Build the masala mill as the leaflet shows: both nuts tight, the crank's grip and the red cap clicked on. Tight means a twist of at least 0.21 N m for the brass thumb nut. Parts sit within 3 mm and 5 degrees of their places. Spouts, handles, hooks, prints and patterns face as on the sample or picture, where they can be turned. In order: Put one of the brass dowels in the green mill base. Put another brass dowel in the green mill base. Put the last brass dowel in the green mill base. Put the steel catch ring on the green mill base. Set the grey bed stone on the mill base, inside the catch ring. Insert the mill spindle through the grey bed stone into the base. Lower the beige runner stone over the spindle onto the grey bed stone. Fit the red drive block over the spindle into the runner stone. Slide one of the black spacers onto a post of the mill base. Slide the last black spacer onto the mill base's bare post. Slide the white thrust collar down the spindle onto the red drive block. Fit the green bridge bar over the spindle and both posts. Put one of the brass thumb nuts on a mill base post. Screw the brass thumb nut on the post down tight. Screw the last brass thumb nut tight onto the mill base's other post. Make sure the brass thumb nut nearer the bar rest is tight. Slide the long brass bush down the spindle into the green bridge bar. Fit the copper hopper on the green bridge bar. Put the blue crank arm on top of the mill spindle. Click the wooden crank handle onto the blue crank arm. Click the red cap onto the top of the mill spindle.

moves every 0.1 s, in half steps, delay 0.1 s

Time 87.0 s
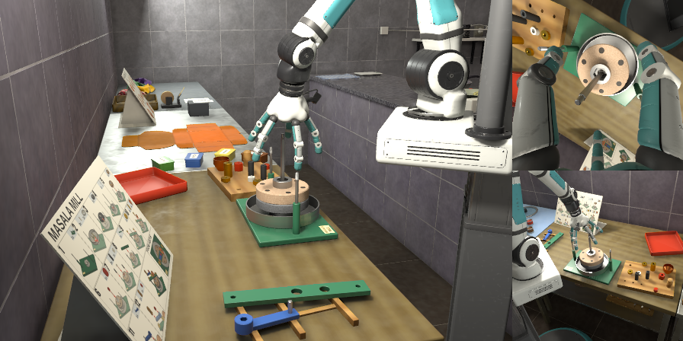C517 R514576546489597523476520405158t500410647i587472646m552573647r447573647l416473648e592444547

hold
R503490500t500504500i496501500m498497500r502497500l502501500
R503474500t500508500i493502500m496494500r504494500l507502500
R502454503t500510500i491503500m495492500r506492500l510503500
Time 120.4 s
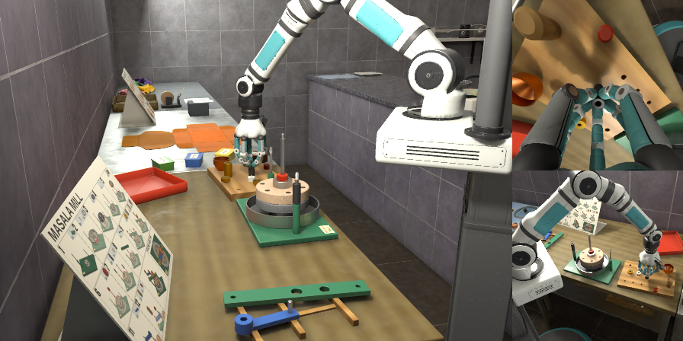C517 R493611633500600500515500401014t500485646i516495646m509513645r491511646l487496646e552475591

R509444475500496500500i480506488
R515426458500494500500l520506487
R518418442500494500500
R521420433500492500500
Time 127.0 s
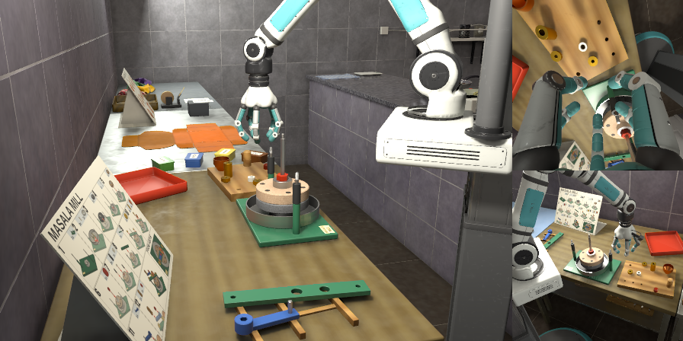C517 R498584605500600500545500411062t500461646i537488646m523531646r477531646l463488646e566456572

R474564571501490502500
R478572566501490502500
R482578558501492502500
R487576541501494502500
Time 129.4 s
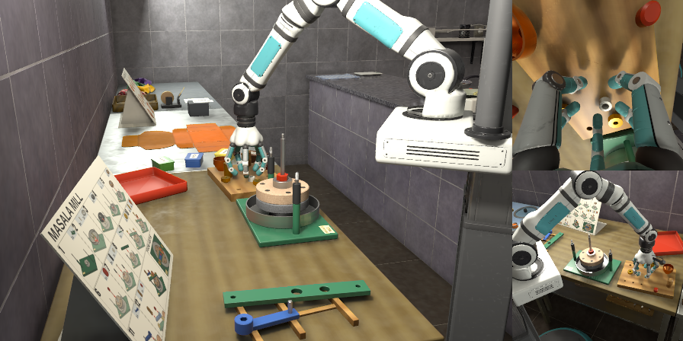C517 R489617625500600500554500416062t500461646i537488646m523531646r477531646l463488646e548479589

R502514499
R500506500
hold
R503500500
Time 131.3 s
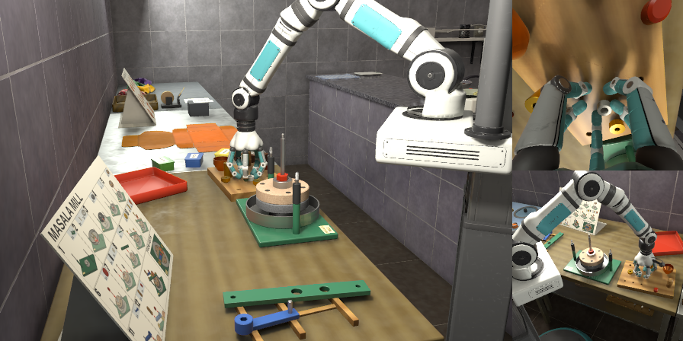C517 R490619625500600500554500416041t500472645i526492645m518522646r482522645l475492645e548479589

R508438481500508500500
R515422468500514500500
R521416456500520500500
R524416446500524500500
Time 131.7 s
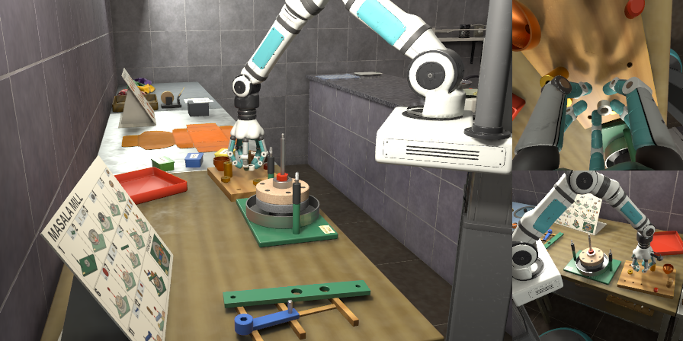C517 R491605620500600500547500412041t500472645i526492645m518522646r482522645l475492645e555468582

R526418439499526498500
R528422435499528498500
R528428432499530498500
R530430428498532501500
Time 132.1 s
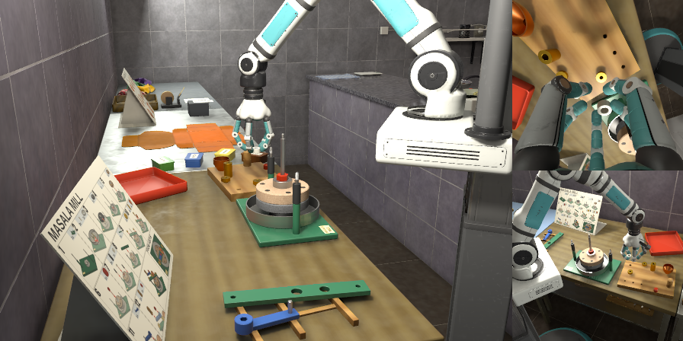C517 R497588607500600500528500404041t500473645i526492645m518522646r482522645l475492645e566456571

R530434425498534501500
R532436424499534498500
R533440423499534498500
R532444421499534498500
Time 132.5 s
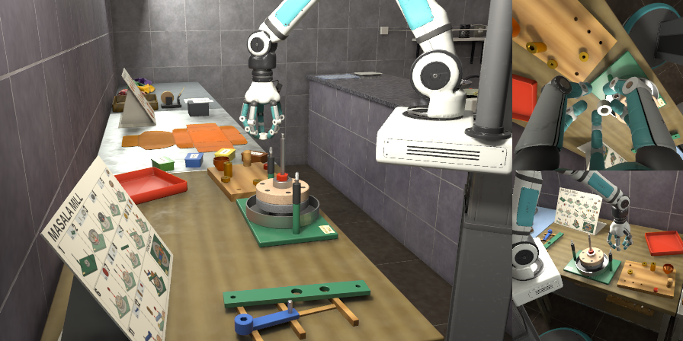C517 R504574590500600500503500400041t500473645i526492645m518522646r482522645l475492645e581447561

R534446420499536498500
R532448421497536500500
R533452423497534500500
R533460423499534498500
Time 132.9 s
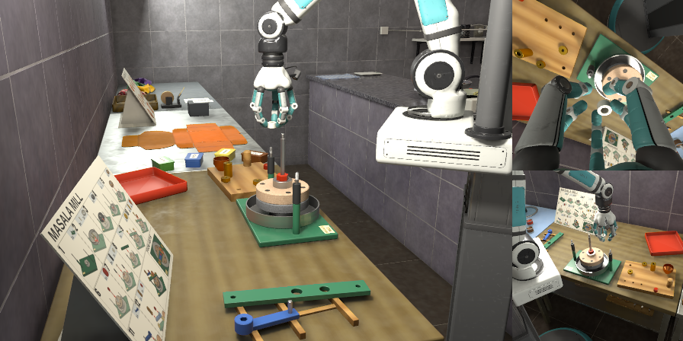C517 R510562573500600500476500403041t500473645i526492645m518522646r482522645l475492645e595443554

R530474431499532498500
R524490443497526500500
R514506463498516501500
R508516481500508500500
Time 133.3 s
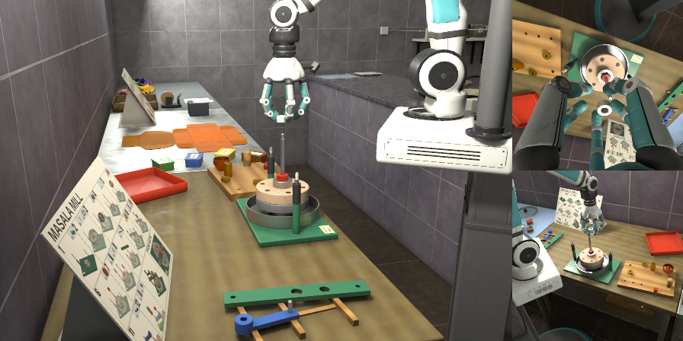C517 R516558559500600500456500410041t500473645i526492645m518522646r482522645l475492645e603442551

R505514493499504498500
R503508500
R502502503
hold
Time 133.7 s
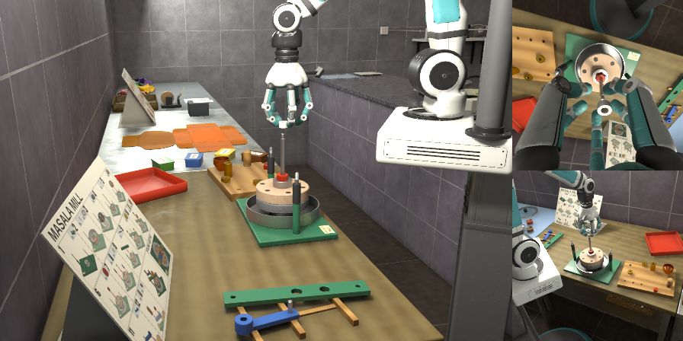C517 R517561557501600500454500411041t500473645i526492645m518522646r482522645l475492645e601442551

hold
hold
hold
hold
R502500503
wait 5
R501506502498500501500
R500512503
R500512503498500501500
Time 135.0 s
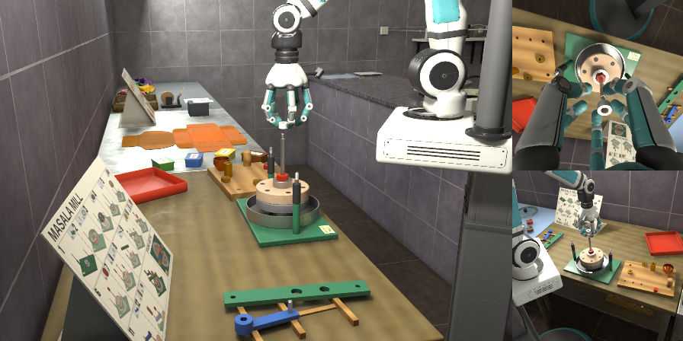C517 R517562557500600499454499411041t500473645i526492645m518522646r482522645l475492645e600443551

R501512502
R501512502
R501514502
R501514502
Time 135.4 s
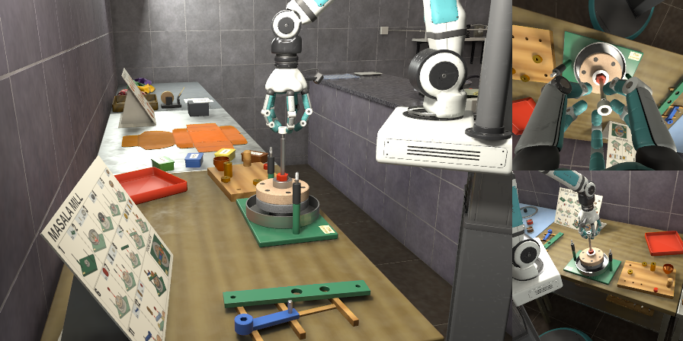C517 R516565557500600499454499411041t500473645i526492645m518522646r482522645l475492645e598443552

R504514502
R504514502
R502514503
R501508502
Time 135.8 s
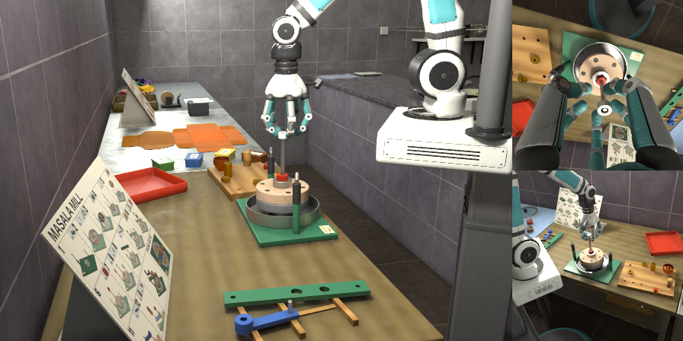C517 R516569557500600499454499411041t500473645i526492645m518522646r482522645l475492645e596443552

hold
hold
hold
hold
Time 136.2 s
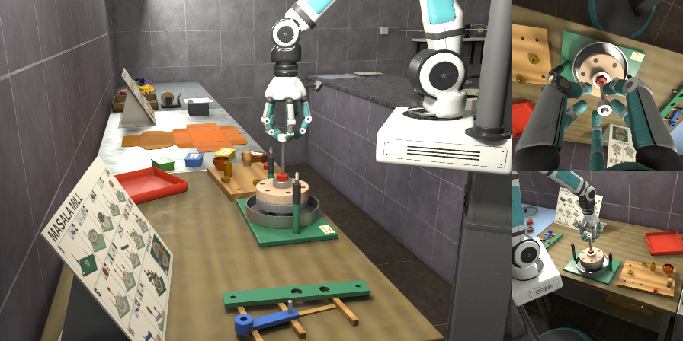C517 R516570557500600499454499411041t500473645i526492645m518522646r482522645l475492645e596443552

R504510502496500501500
R502522503491500505500
R504538505483500508500
R504550505477500510500
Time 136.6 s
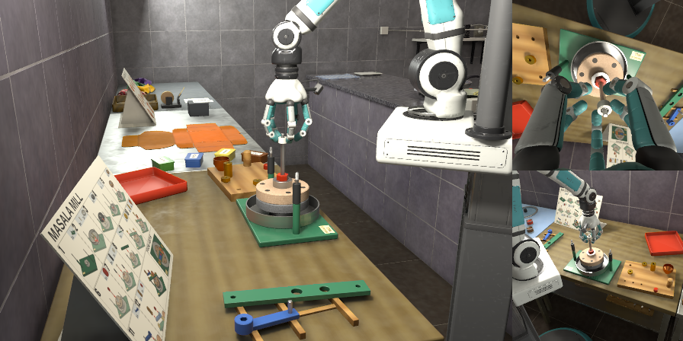C517 R516573557498600494454494411041t500473645i526492645m518522646r482522645l475492645e593444553

R504560505473500514500
R504564505471502515500
R504562505474502515500
R502554503476500514500
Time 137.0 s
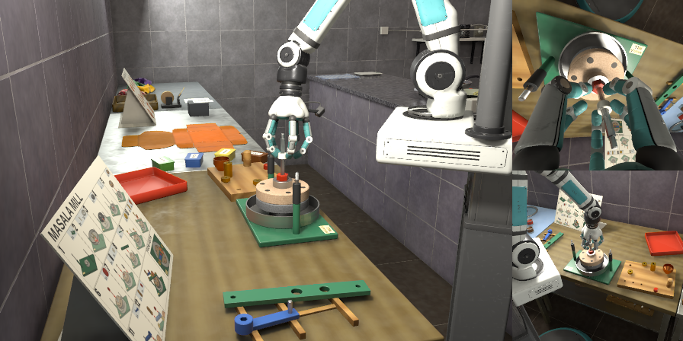C517 R517586557489596474455472415041t500473645i526492645m518522645r482522645l475492645e582446558

R504542502483500511500
R502528503491500507500
R504512502
hold
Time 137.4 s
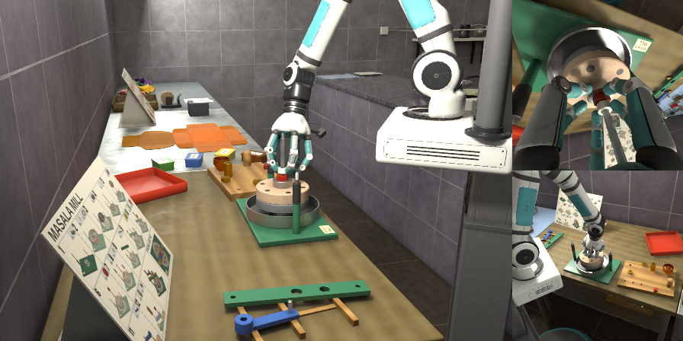C517 R516595557483592464457460419041t500473645i526492645m518522645r482522645l475492645e576449563

R503498500
hold
hold
hold
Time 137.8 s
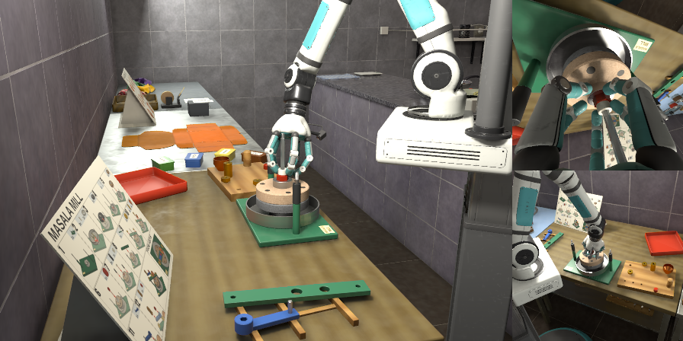C517 R516595557483592464457460419041t500473645i526492645m518522645r482522645l475492645e576449563

hold
R502498499
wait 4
Ri501500501m498500500r502500500l499500501
R503496500t500495500i505498501m500504500r500504500l495498501
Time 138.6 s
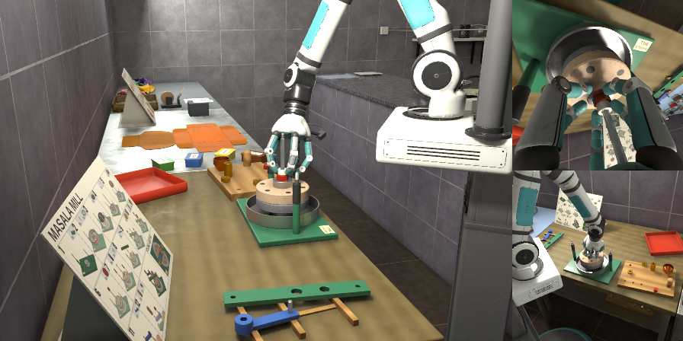C517 R516595557483592464457460419041t500473645i526492645m518522645r482522645l475492645e576449563

Rt500490501i509497502m503508501r497508501l490497502
Rt500489501i510497501m504509501r496509501l489496501
Rm504508501r496507501
Rm503504500
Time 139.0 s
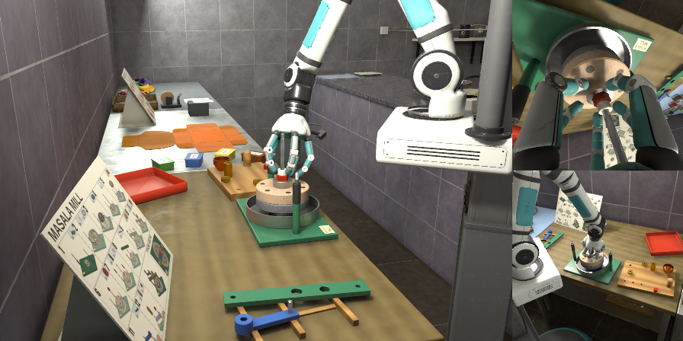C517 R516594557483592464457460419059t500462646i535489646m522530647r478530646l465489646e576449563

Ri502499500r499501500
R504496502
R504490502
R503484500
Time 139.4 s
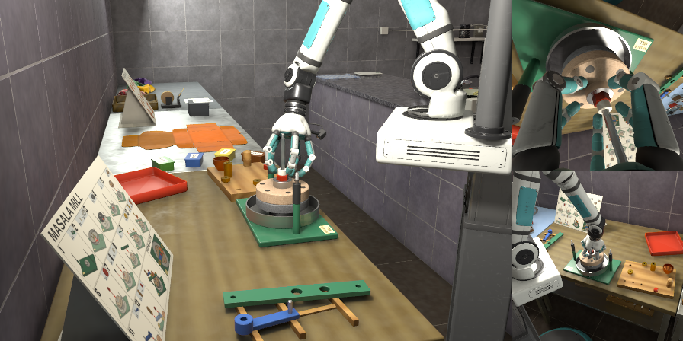C517 R517594557483592464457460419062t500461646i537488647m523532646r477532647l463488646e577449562

R501482502
R501484502
R501490502
hold
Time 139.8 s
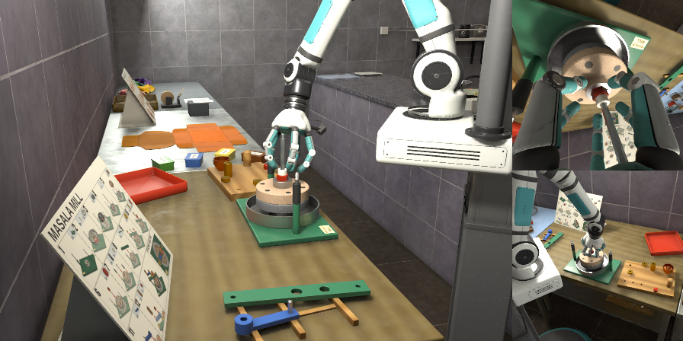C517 R516591557483592464457460419063t500461646i537488647m523532646r477532647l463488646e579448561

hold
Ri501500500l499500501
Rt500493502i511497502m504505502r495506502l488496503
Rt500478505i536488503m514519505r486519505l465489503
Rt500462503i560480492m521528503r477531503l440481492
Rt500458498i562480482m525534498r477531499l443482485
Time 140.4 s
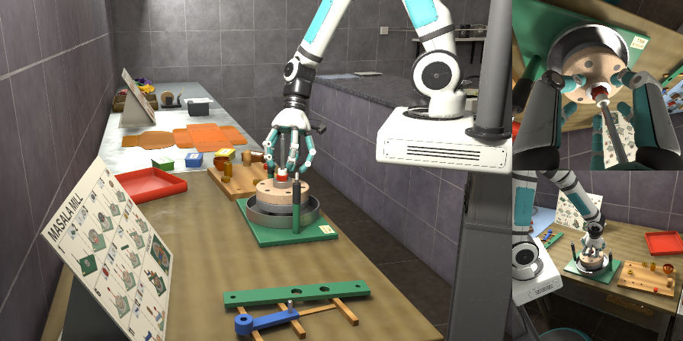C517 R516591557483592464457460419090t500447650i558481651m531543650r469543650l443481651e579448561

Rm518525495r482525495l462487484
Rt500485496i518494488m510515496l482494489
Ri509497493l490497493
Rl492498494
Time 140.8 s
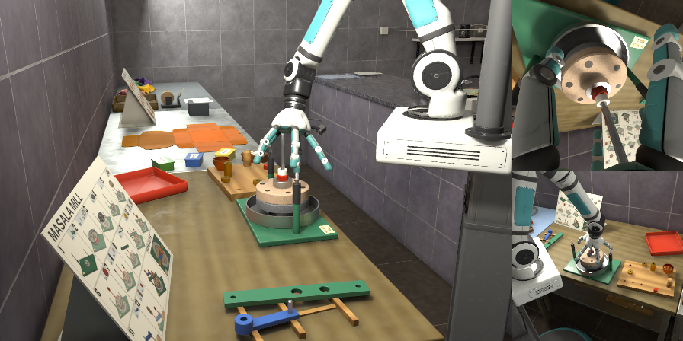C517 R516591557483592464457460419158t500411647i608465633m552572647r448571647l394466635e579448561

Rl495498495
R503496500t500505500m499498500r501499500
R504482502t500510500m497495500r503496500
R504462502t500512500m495493500r505493500
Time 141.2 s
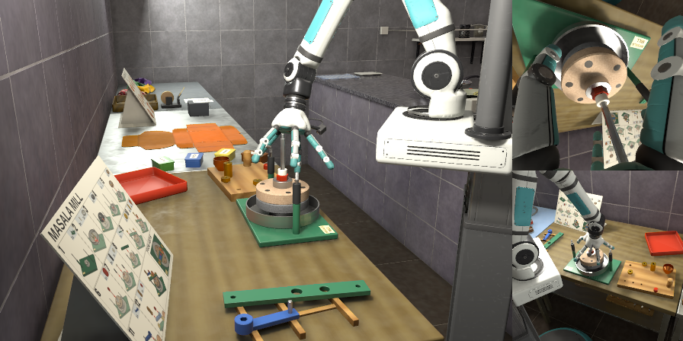C517 R516590557483592464457460419158t500413647i613463629m552572647r448572647l390464632e581447561

R503434500t500510500m494492500r506492500
R503410500t500507500m494492500r506491500l496499496
R502398499500502500500t500505500m494492500r506491500
R502400493500506500500t500504500m494491500r506491500
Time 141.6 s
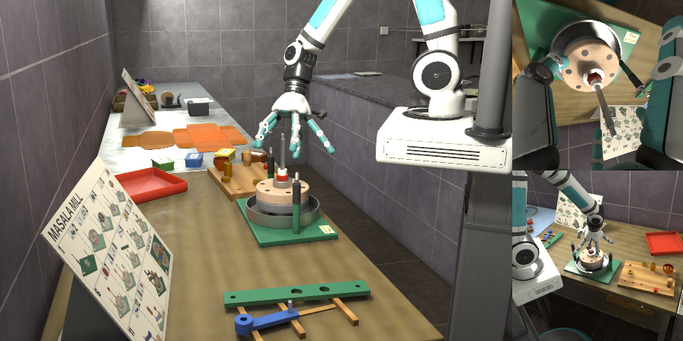C517 R516575557482592464457460419135t500426647i613463629m545562647r455562647l392465633e596443555

R503420478502516499500t500505500m494491500r507491500
R502444460502526496500t500506500m494491500r507491500
R502466450503534495500t500507500m493491500r507491500
R500480449505536496500t500507500m493491500r507491500
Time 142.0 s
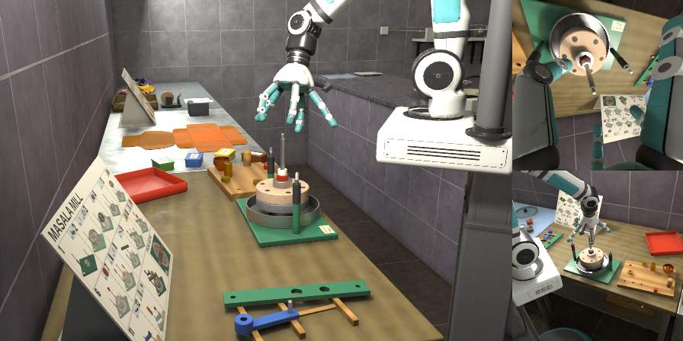C517 R517559551479593469445462426114t500432647i613463629m538552647r463551647l392465633e611442550

R499490447503538498500t500507500m493491500r507491500
R500496449502538496500t500508500m493491500r507491500
R500500449502538496500t500508500m493490500r507490500
R500502449503536495500t500508500m493490500r507490500
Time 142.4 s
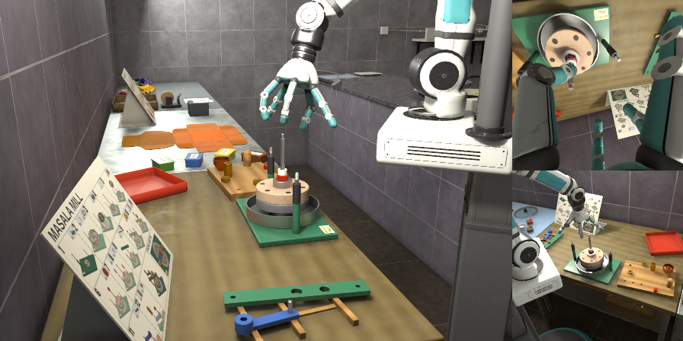C517 R516558540474594479425467443090t500441647i613463629m530541647r471541647l392465633e618443551

R502506448502536493500t500509500m493490500r507490500
R499508447501538494500t500510500m497495500r503495500
R500512449501538494500t500511500m497495500r503496500
R500514449501538494500t500511500
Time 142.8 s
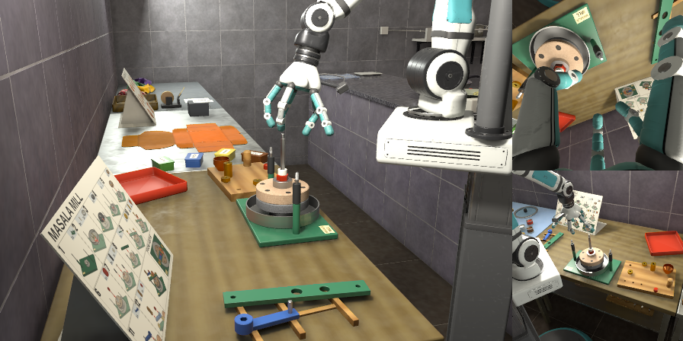C517 R516559528474596488411471465067t500452647i613463629m523531647r477531647l392465633e615442552

R500514449501538494500t500502499m499498499r501498499
R499516447501538494500t500503499i497501503m497497499r503497499l497499498
R500518449499538496500t500502500i501500500m499500500r500499500l496499496
R499520450499538496500t500504500
